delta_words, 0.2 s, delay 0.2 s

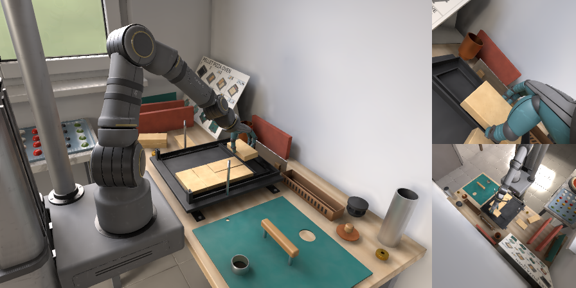R 111 506 908, 8 100 4, 86 -9 49, 51, tips 13 7 104, 18 70 105, 3 71 105. Base. Camera 601, 2 48 88, 100 -4 0

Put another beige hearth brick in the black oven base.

R left 82 down 6 away 30 tipaway 1 tipright 2 close 15t502525496i500484498m500491498 B500500500
